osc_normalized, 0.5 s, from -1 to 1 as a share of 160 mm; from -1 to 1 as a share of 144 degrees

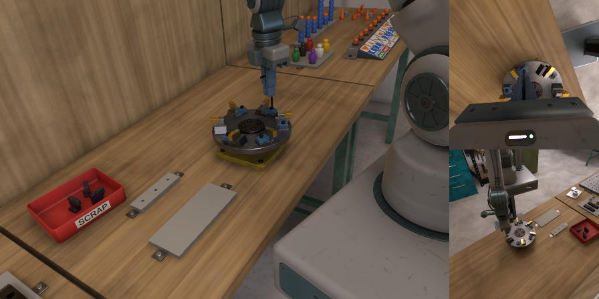R 526 -164 140, -1 0 -100, -98 21 1, 4. Base. Camera -51 444 525, 66 -51 -55, -66 -75 -10

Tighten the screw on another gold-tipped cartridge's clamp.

[-0.031, -0.007, -0.003, 0.004, -0.005, 0.310, 1.00, 0.000, 0.000, 0.000]
